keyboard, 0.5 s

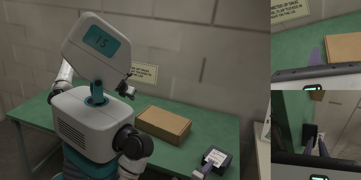R 414 829 804, 66 -1 75, -1 -100 0, 22. L 18 721 1249, 35 74 57, 86 0 -52, 0. Camera 901, 2 47 88, 100 -5 0

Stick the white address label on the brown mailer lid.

R> d8 w8
